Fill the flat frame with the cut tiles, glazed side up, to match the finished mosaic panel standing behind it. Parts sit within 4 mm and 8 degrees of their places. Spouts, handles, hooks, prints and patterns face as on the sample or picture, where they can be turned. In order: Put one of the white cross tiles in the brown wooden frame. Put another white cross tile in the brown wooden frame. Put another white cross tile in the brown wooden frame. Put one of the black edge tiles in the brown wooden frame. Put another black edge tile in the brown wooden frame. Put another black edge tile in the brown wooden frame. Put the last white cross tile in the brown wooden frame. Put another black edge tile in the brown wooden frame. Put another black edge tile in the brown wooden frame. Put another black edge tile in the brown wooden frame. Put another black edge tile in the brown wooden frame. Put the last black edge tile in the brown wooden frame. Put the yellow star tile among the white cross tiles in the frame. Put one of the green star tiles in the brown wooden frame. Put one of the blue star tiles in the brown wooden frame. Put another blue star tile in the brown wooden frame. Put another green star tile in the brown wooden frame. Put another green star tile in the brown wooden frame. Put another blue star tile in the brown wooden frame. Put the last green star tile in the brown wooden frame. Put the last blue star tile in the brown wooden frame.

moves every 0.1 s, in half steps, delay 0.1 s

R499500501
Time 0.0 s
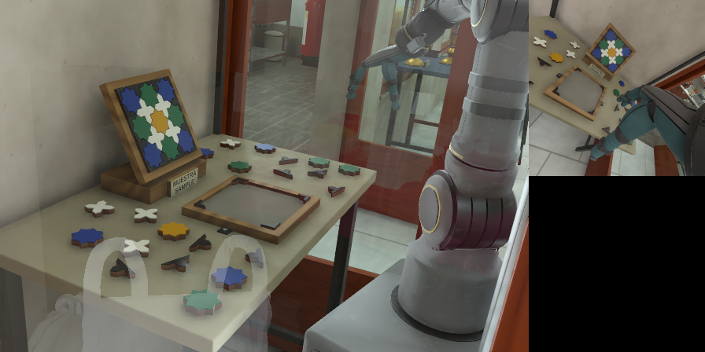C523 R558565511500600500423500564081t513490603i518589604m503590605e576512419

B502497502
B507488508
B515476516
B524464525
B530455531
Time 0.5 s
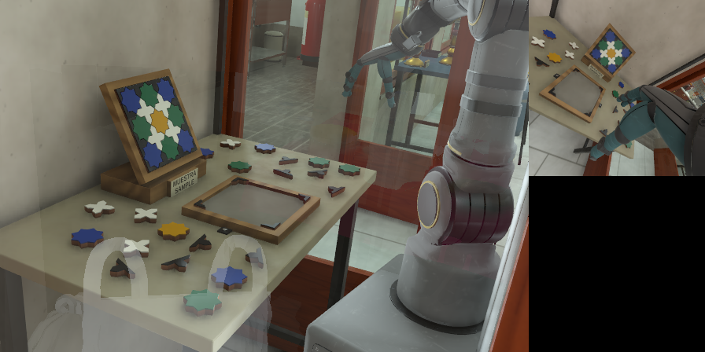C523 R556564517500600500421500562081t513490603i518589604m503590605e576512424

B535448536
B537445538
B538444539
B536447537
B532452534
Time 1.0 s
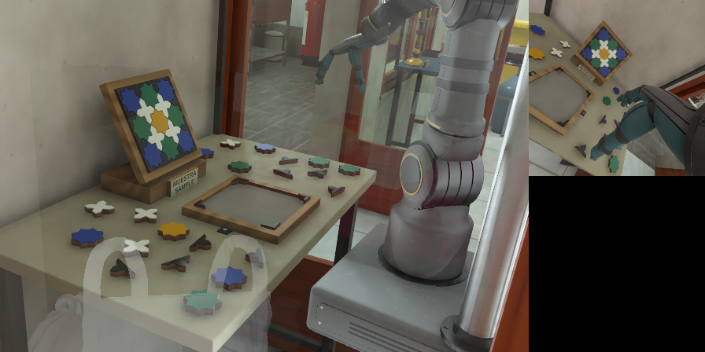C523 R544565544500600500414500551081t513490603i518589604m503590605e576512452

B527460528
B519470521
B511482512
hold
hold
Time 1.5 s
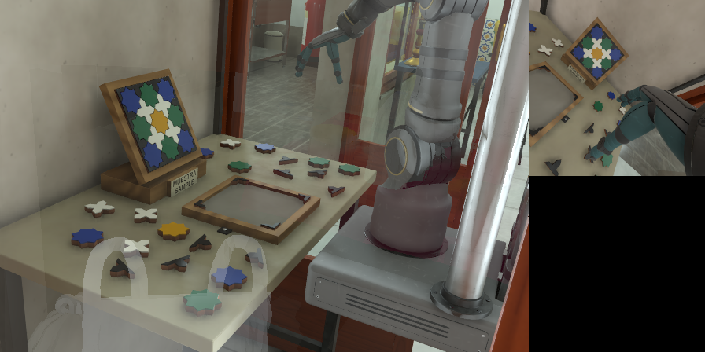C523 R536565560500600500410500545081t513490603i518589604m503590605e574512473

hold
hold
hold
R499502501
R499508501e500510500
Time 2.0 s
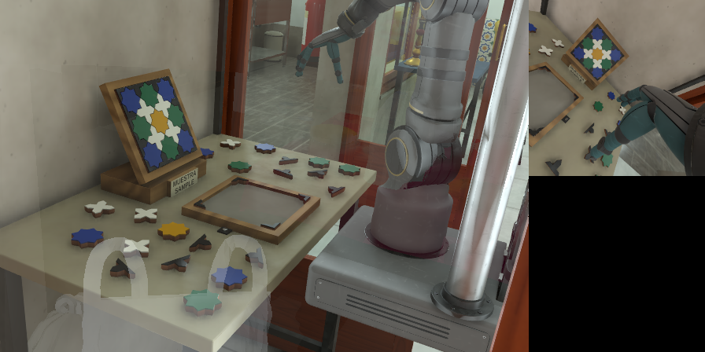C523 R536565559500600500411500545081t513490603i518589604m503590605e574512473

R499522501e500522500
R499536501e500538500
R499550501e500548500
R500562500e500554500
R500568500e500556500
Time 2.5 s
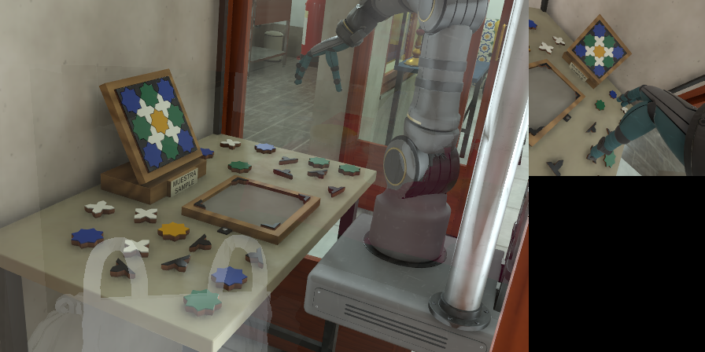C523 R536570559500600500411500545081t513490603i518589604m503590605e574516473

R500566500e500556500
R499562501e500556500
R499556501e500556500
R499556501e500556500
R499552501e500556500
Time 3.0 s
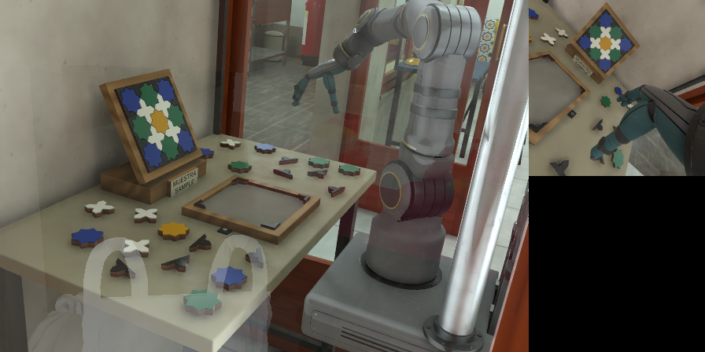C523 R536583559500600500410500545081t513490603i518589604m503590605e574527474

R499554501e500556500
R499554501e500556500
R500556500e500556500
R500556500e500556500
R500556500e500556500
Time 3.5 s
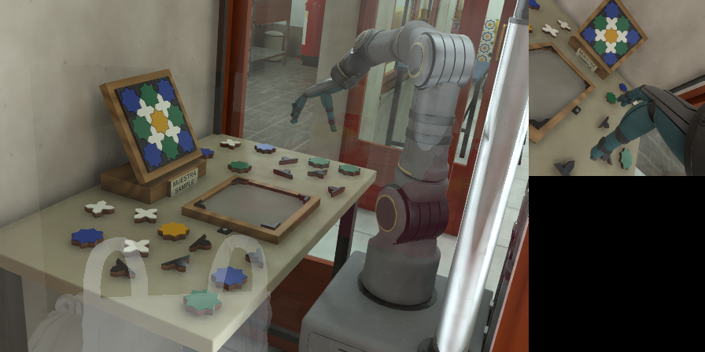C523 R536594559500600500411500545081t513490603i518589604m503590605e574538474

R499556501e500556500
R499554501e500556500
R499556501e500556500
R499554501e500556500
R499554501e500556500
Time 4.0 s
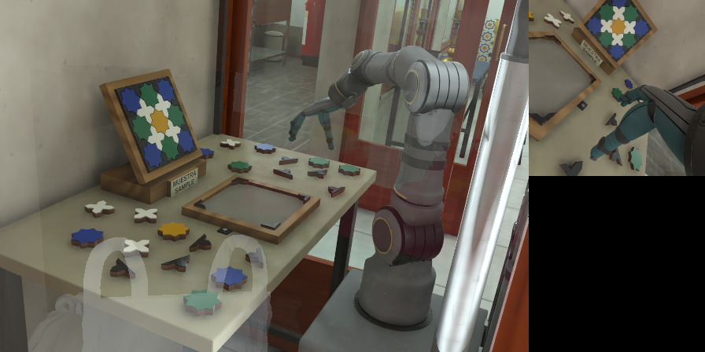C523 R536605559500600500411500545081t513490603i518589604m503590605e574549474

R499550501e500556500
R500540500e501554499
R500528500e501540499
hold
hold
